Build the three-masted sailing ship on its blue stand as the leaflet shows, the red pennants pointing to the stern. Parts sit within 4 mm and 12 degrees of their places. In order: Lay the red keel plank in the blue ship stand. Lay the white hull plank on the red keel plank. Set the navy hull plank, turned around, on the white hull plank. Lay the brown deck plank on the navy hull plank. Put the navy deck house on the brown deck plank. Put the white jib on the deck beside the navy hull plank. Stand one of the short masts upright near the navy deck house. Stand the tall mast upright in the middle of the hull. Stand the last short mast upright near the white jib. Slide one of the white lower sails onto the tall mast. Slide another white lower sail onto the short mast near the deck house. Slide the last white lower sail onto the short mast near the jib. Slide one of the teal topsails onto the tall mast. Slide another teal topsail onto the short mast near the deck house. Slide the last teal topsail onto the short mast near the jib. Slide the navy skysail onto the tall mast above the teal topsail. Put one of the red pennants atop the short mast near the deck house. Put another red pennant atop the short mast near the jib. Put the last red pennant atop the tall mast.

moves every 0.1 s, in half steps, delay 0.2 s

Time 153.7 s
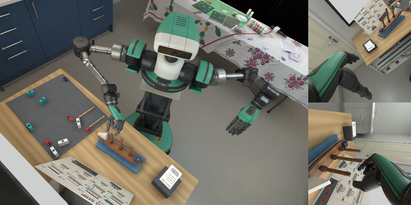C554 R483730361469566432590497456038t515513627i516584628m505548598r490539583l480536569e425693470 L637694370500600500569500572096t515512623i521394624m504394625r487393622l472396602e678687454

Rt500492498m501524501r501534506l494552504
Rm500509499r501515498l499526493
Rr501509498l500509496
hold
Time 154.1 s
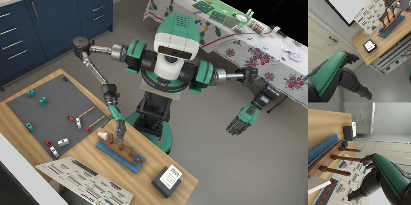C554 R483730361469566432590497456096t515489623i521605624m504603625r487598624l472595607e425693470 L637694370500600500569500572096t515512623i521394624m504394625r487393622l472396602e678687454

hold
hold
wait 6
R492494498499508496500t500507501i499495501m500498500r500498500l500499500
R482490498498516491500t500512501i499489501m500492500r500493500l501495503
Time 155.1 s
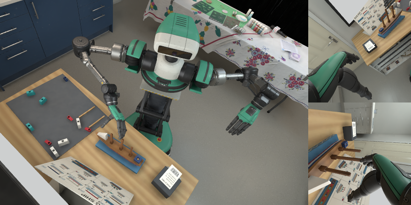C554 R483730361469566432590497456096t515488623i522606624m504606625r488607622l472604602e425693470 L637694370500600500569500572096t515512623i521394624m504394625r487393622l472396602e678687454

R470494495499522485500t500516501i500485501m500487500r500488500l501492504
R461502493500528482500t500514500i500488500m500487500r500488500
R453510491501532480500t500513500i500488500m500487500r500488500l500493503
R452514493501534480500t500513500i500488500m500488500r500488500l500493503
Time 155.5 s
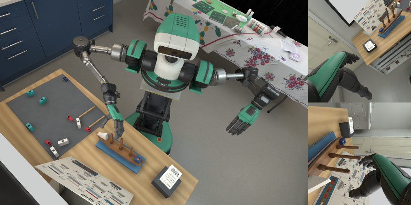C554 R479729360466568435583490445077t515502624i521592625m504596625r488597622l473598606e426693472 L637694371500600500569500572096t515512623i521394624m504394625r487393622l472396602e678687454

R454516493501534480500t500514500i500488500m500488500r500488500l500491502
R454516493501534478500t500512500i500488500m500488500r500488500l500488501
R454518495499534477500t500509500i500489500m500488500r500488500l500487500
R455518498499534479500t500501500i500495500m500490500r500489500l500488500
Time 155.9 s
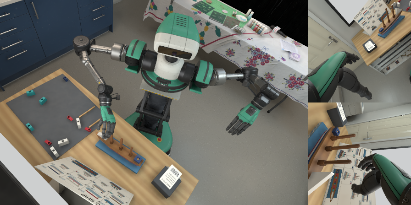C554 R469732359462574444565479427045t515519624i521577625m504580625r488582622l473587609e426694474 L637694370500600500569500572096t515512623i521394624m504394625r487393622l472396602e678687455

R455520500501534480500t500501500i500496500m500495500r500495500l500494500
R454520502501534480500t500499500i500499500m500501500r500496500l500494500
R454520503501532480500t501504499i500496499m500501500
R455520506501532480500t500501500i500499500m500498500l500498500
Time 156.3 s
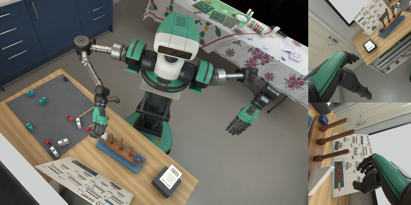C554 R461736359461579452545471415031t515523624i521569625m504569625r488570622l473574609e426695475 L637693371500600500569500572096t515512623i521394624m504394625r487393622l472396602e678687455

R456522510501534478500t500501500i500499500m500499500l500499500
R458522513501534478500t500505500i500498500m500498500
R459522517501534480500t500501500i501500500m501500500
R460522519501534480500t500504500i500499500m500498500
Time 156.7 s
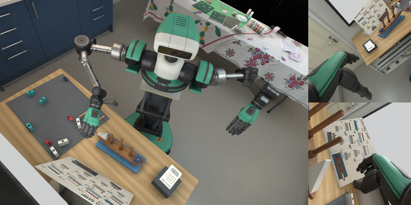C554 R451741361464586463515466407028t515525624i521567625m504569625r488568622l472571609e426696477 L637694370500600500569500572096t515512623i521394624m504394625r487393622l472396602e678687455

R462522522501534480500t500498500i500502500m500499500
R463522526501534480500
R466522529501534480500
R470522532501532480500
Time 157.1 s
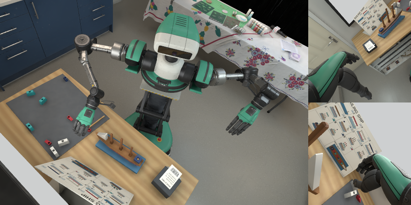C554 R443746365469591471488466407025t515527624i521567625m504568625r488568622l472571609e426696480 L637694370500600500569500572096t515512623i521394624m504394625r487393622l472396602e678687455

R471522534501532478500
R473522537501534478500
R474520539501534480500
R478520540501534480500
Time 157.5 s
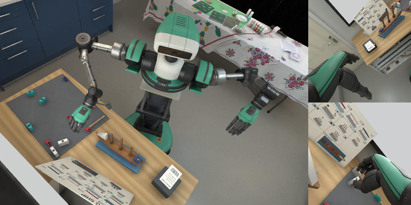C554 R437751373477595478461470413027t515526624i521568625m504568625r488568622l472571609e427696484 L637694370500600500569500572096t515512623i521394624m504394625r487393622l472396602e678687454

R480520541501534480500e507506524
R480520541501534480500e507508524 Le500500500
R480520541501534478500
R480516541499532477500
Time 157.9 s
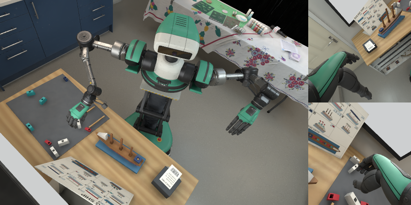C554 R433755381487597482437478425027t515526624i521568625m504568625r488568622l472571609e428697489 L637694371500600500569500572096t515512623i521394624m504394625r487393622l472396602e678688454

R481526545501532478500
R484524541501532480500
R485528536503532480500
R486530532502530482500
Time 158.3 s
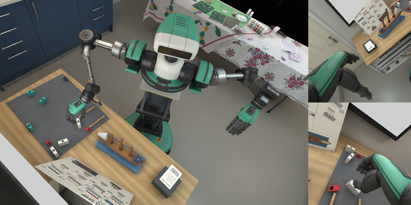C554 R429760390498599483419489443027t515526624i521568625m504568625r488568622l472571609e430696494 L637693371500600500569500572096t515512623i521394624m504394625r487393622l472396602e678687454

R491528522501524486500
R495524513500514492500
R499514504501506496500
hold
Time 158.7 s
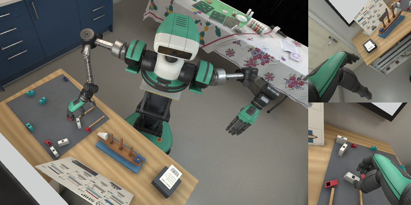C554 R427765395506599484409498458027t515526624i521568625m504568625r488568622l472571609e430696495 L637694370500600500569500572096t515512623i521394624m504394625r487393622l472396602e678687454

hold
hold
R496514499
R494530499500502500500
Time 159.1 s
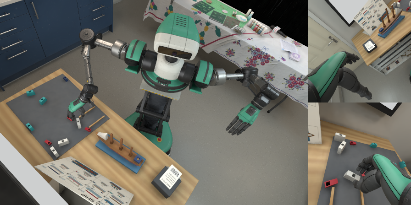C554 R427767396507598484408500461027t515526624i521568625m504568625r488568622l472571609e430696495 L637694370500600500569500572096t515512623i521394624m504394625r487393622l472396602e678687454

R496536499
R498532500
R500520500
hold
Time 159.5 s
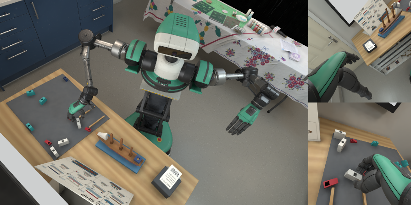C554 R426773396507598484408500461027t515526624i521568625m504568625r488568622l472571609e429696492 L637694370500600500569500572096t515512623i521394624m504394625r487393622l472396602e678687455

hold
R500498500
Rt500502500i500498500m500498500r500497500l500497500
Rt500504500i500496500m500495500r500495500l500495500
Ri500496500r500495500l500495500
Rt500504500i500496500m500495500r500495500l500495500
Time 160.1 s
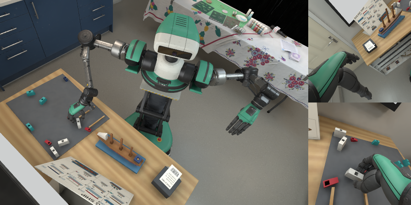C554 R426774396507598484408500461026t515526624i521567625m504567625r488567622l472570609e429697492 L637694371500600500569500572096t515512623i521394624m504394625r487393622l472396602e678687454

Rt500503500i500496500m500495500r500495500l500495500
Rt500503500i500496500m500495500r500495500l500495500
Rt500501500i500495500m500495500r500495500l500495500
Ri500499500m500499500r500496500l500496500
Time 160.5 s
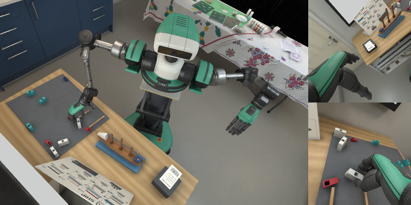C554 R426774396507598484408500461016t515531624i521562625m504561625r488561622l472563609e429697492 L637694371500600500569500572096t515512623i521394624m504394625r487393622l472396602e678687454

Rt500506498i500498499m500499499
Rt501512496i500496498m500498498
R500498500t501515496i499494498m500497498
R500486500t501513496m500496498
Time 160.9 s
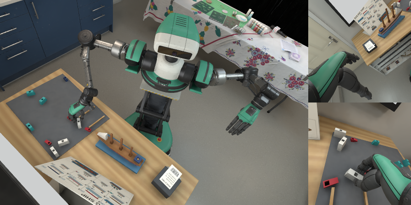C554 R426774396507598484408500461014t515530624i521560625m504559626r488555622l472558609e429697492 L637694371500600500569500572096t515512623i521394624m504394625r487393622l472396602e678687454

R500472500i500492498m500495498l501499500
R500468502t500511497i500491497
R500472502
R500484500
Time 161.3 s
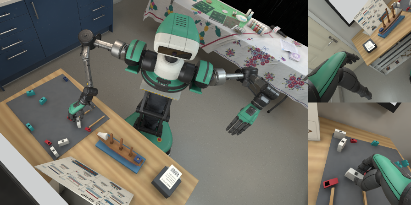C554 R426770396507598484408500461012t516533624i521561626m504560625r488555622l472557609e430696493 L637694370500600500569500572096t515512623i521394624m504394625r487393622l472396602e678687454

hold
hold
hold
R502476499500496500500
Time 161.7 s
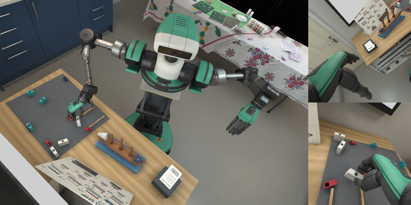C554 R426768396507598484408500461013t515532624i521560625m503560625r488555622l473557609e430696494 L637694371500600500569500572096t515512623i521394624m504394625r487393622l472396602e678687454

R507448497500490500500e506504520
R519420490500484500500e508506518
R533406481500480500500
R551406469500480500500
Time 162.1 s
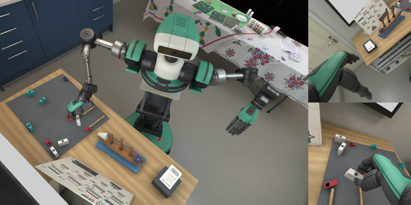C554 R427763395507598484409500459013t515532624i521560625m503560625r488555622l473557609e430696496 L637693370500600500569500572096t515512623i521394624m504394625r487393622l472396602e678687454

R565416460500478500500
R575430452500478500500
R584440448500478500500
R589446445498478500500
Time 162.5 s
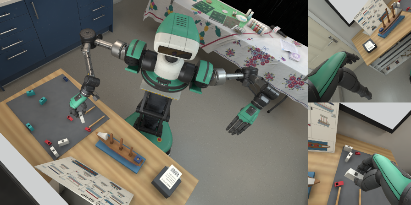C554 R438743388510598486417500444013t515532624i521560625m503560625r488555622l473557609e428695490 L637694371500600500569500572096t515512623i521394624m504394625r487393622l472396602e678687455

R591450444498478500500
R590452443500478500500
R590452443500478500500e498474403
R591452444500478500500e507468403
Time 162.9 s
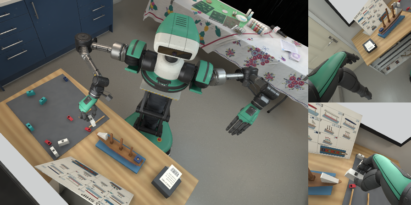C554 R456732377512598487426499432012t515532624i521560625m503560625r488555622l473557609e426692472 L637693371500600500569500572096t515512623i521394624m504394625r487393622l472396602e678687455

R591452444498478500500e514466407
R591454444499478498500e519468410
R589454445499478498500e527468412
R587464447500480500500e532472415
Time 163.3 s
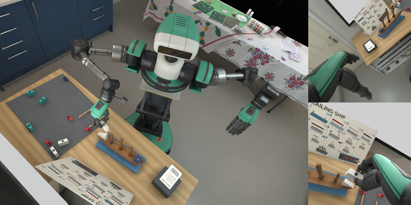C554 R475722365514598488438499422012t515532624i521560625m503560625r488555622l473557609e428685452 L637693370500600500569500572096t515512623i521394624m504394625r487393622l472396602e678687455

R582474450498480500500e534478424
R558500464498486500500
R529520482498492500500
R507520496
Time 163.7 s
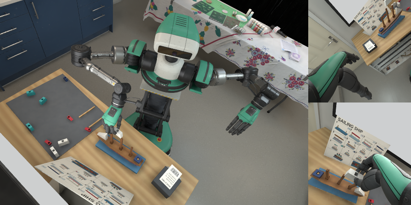C554 R493716354516598491450500413012t515532624i521560625m503560625r488555622l473557609e434681437 L637694370500600500569500572096t515512623i521394624m504394625r487393622l472396602e678687455

hold
R500500500
hold
hold
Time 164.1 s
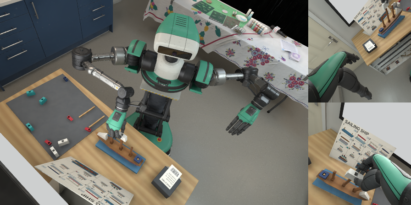C554 R494719353516598490452499412012t515532624i521560625m503560625r488555622l473557609e435682436 L637693370500600500569500572096t515512623i521394624m504394625r487393622l472396602e678687454

hold
R500500498
R500504498
R500510500
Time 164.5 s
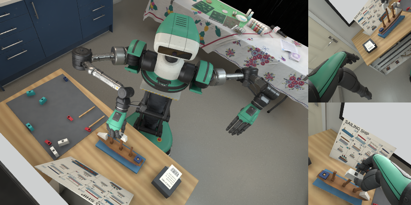C554 R495719353516598490452499412012t515532624i521560625m503560625r488555622l473557609e435682436 L637694370500600500569500572096t515512623i521394624m504394625r487393622l472396602e678687454

R500518500
R500522500
hold
R500506502
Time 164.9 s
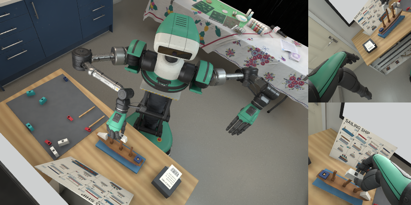C554 R495722353516598490452499412012t515532624i521560625m503560625r488555622l473557609e435683436 L637694370500600500569500572096t515512623i521394624m504394625r487393622l472396602e678687454

hold
hold
R500508500
R498520501
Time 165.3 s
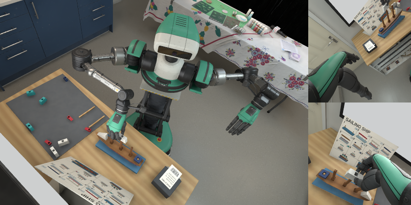C554 R495723353516598490452499412012t515532624i521560625m503560625r488555622l473557609e434683436 L637694370500600500569500572096t515512623i521394624m504394625r487393622l472396602e678687454

R498536501
R498544500
R500552500
R500556500e500514498
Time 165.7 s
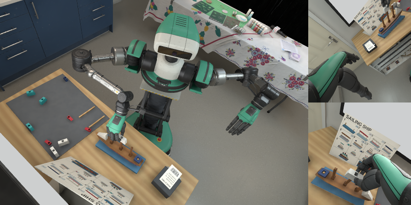C554 R495730353516598490452499412012t515532624i521560625m503560625r488555622l473557609e434686436 L637694370500600500569500572096t515512623i521394624m504394625r487393622l472396602e678687454

R500558500
R500556500
R500558500
R500554500
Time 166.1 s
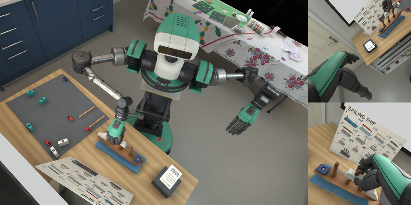C554 R495741353516598490452499412012t515532624i521560625m503560625r488555622l473557609e434690436 L637693370500600500569500572096t515512623i521394624m504394625r487393622l472396602e678687455

R500544500
R500532502
R500516500
hold
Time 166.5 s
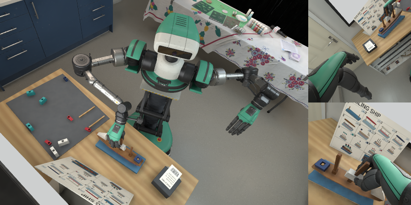C554 R495750353516598490452499412012t515532624i521560625m503560625r488555622l473557609e434693435 L637694370500600500569500572096t515512623i521394624m504394625r487393622l472396602e678687455

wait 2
Rt501509497i500495498m501496498
Rt500503499i500498499m500499499
Rt500499500i500501500m500501500r500501500
Rt500499500i500501500m500501500r500502500l500502500
Rt500498500i500502500m500502500r500503500l500503500
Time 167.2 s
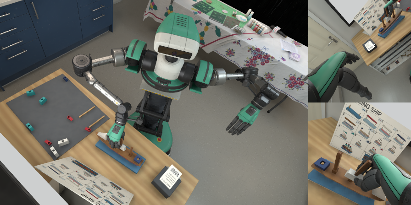C554 R495751353516598490452499412014t515531624i521561625m504560625r488555622l473557609e434694435 L637694371500600500569500572096t515512623i521394624m504394625r487393622l472396602e678687455

Rt500498500i500503500m500503500r500503500l500504500
Rt500496500i500505500m500506500r500506500l500506500
Rr500510500l500509500
Rl500508500
hold
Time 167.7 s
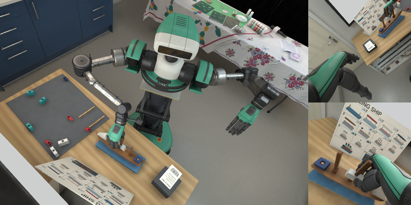C554 R495752353516598490452499412021t515528624i521564625m504564625r488560622l473561609e434694435 L637694370500600500569500572096t515512623i521394624m504394625r487393622l472396602e678687455

R500496500l500502500
R500482500l500501500
R500464500e497480503
R500448502
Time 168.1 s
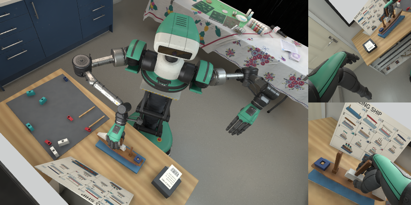C554 R495751353516598490452499412026t515526624i521567625m504567625r488568622l473569609e434694435 L637694370500600500569500572096t515512623i521394624m504394625r487393622l472396602e678687455

R500440502
R500434500
R500436500
R500438500
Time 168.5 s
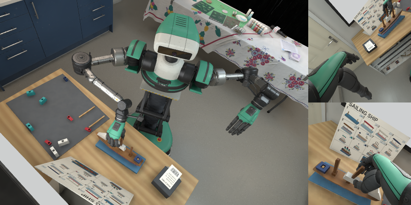C554 R495741353516598490452499412026t515526624i521567625m504567625r488568622l473570609e434689436 L637694370500600500569500572096t515512623i521394624m504394625r487393622l472396602e678687454

R500440500
R502448500e504476499
R501460502
R500478500
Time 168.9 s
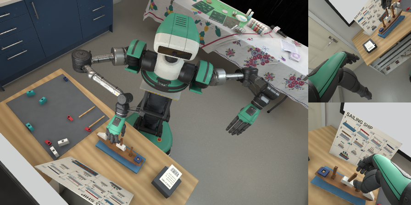C554 R495728353516598490452499412026t515526624i521567625m504567625r488568622l473570609e434685436 L637694370500600500569500572096t515512623i521394624m504394625r487393622l472396602e678687454

hold
hold
R500500500
Ri500501500
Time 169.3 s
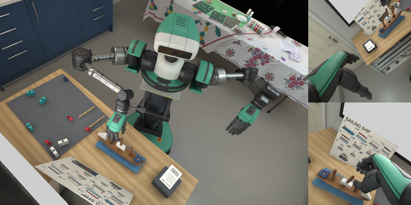C554 R495724353516598490452499413026t515526624i521567625m504567625r488568622l473570609e434683436 L637694371500600500569500572096t515512623i521394624m504394625r487393622l472396602e678687455

Rt500496502i500506502m500503501r500499499
Rt500485502i501519503m501512502r501488493l501495499
Rt500472501i502528501m501526502r501477476l505478488
Rt500468498i502527498m502532500r502474457l507469469
Rt500477496i502520496m502526498r500486455l505478459
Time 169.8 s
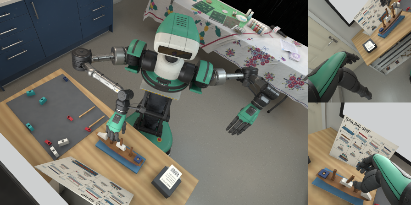C554 R495724353516598490452499412038t515521626i521575627m504571626r488564620l473568609e434683436 L637694371500600500569500572096t515512623i521394624m504394625r487393622l472396602e678687455

Rr501498473l501493466
Rr501501489l500500484
Rt500498500r500501497l500501494
Rr500500498l500501497
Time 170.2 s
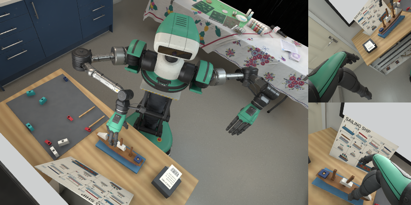C554 R495724353516598490452499412096t515490623i524605624m506605626r490540569l479538567e434683436 L637694370500600500569500572096t515512623i521394624m504394625r487393622l472396602e678687455

Rl501500498
Rl500500499
R496500501t500503501i500493501m500497500
R477498503500492502500t500508501i500487501m500492500
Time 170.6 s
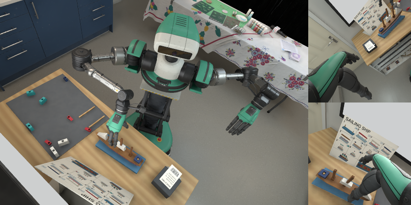C554 R495724353516598490452499412096t515487623i524606624m506606625r490540566l479539560e434683436 L637694370500600500569500572096t515512623i521394624m504394625r487393622l472396602e678687455

R454500503499484504500t500512501i500485501m500488500
R425516505501474504500t500511500i500487500m500488500
R406536506501468506500t500512500i500487500m500488500
R395548508499466506500t500513500i500488500m500488500
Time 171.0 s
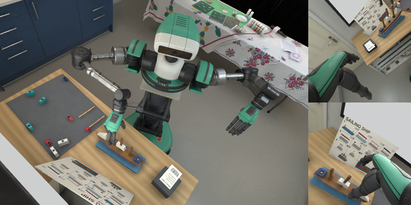C554 R490724353515598491456498410085t515496624i524593625m506598625r490540566l478539560e432685440 L637694370500600500569500572096t515512623i521394624m504394625r487393622l472396602e678687455

R395550508498464508500t500514500i500488500m500488500
R394550506498464508500t500512500i500488500m500488500
R396552506500464508500t500510500i500495500m500488500
R396552506500466508500t500510500i500495500m500489500
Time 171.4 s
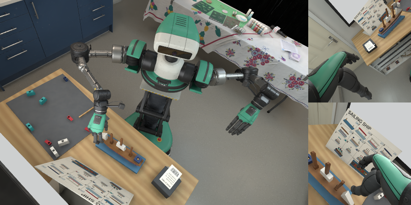C554 R467734355512599495482497402050t515513624i524575625m506581625r490540566l478539560e426692459 L637693371500600500569500572096t515512623i521394624m504394625r487393622l472396602e678687455

R395552508500464508500t500508500m500495500
R393552508498464508500t500503500m500497500
R394552506498464510500m500498500e499504504
R396552506500464510500t501504499i499496499m500496499r500500499l501500499
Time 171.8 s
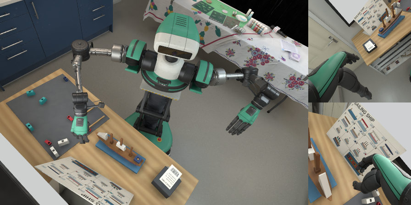C554 R449744357509600498505498400030t515524624i524569625m506569625r490540566l478539560e426694464 L637694370500600500569500572096t515512623i521394624m504394625r487393622l472396602e678687455

R398552507500464510500t500501500i500499500m500499500r501500500
R404558508500464508500m500501500l501500500
R414558506500468508500r500500501
R439552504499476506500i500501500
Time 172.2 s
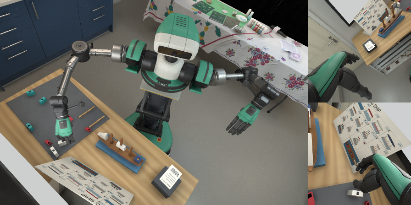C554 R425756359503600500533499405025t515526624i524566625m506567625r490540566l479539559e426697461 L637694370500600500569500572096t515512623i521394624m504394625r487393622l472396602e678687455

R467542502499484506500
R487524501499492504500
hold
hold
